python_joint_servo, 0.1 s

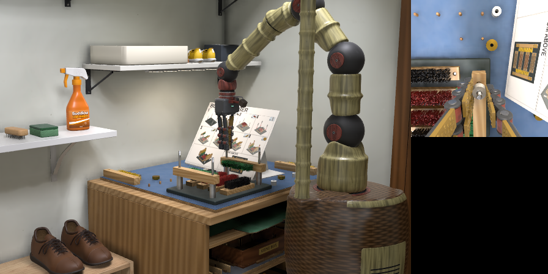R joints -23 1 29 99 0 51 -1, 495 196 159, 0 0 -100, 42 -91 1, 19. Torso joints 198. Base. Camera -1406 1107 541, 91 -39 -17, -40 -92 1
arm.servo_j([-0.400, 0.017, 0.510, 1.721, -0.006, 0.889, -0.025])
arm.gripper.move(0.019)
torso.move(0.198)
base.move(0.000, 0.000, 0.000)

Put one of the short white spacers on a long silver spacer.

arm.servo_j([-0.401, 0.032, 0.531, 1.729, -0.007, 0.844, -0.024])
arm.gripper.move(0.011)
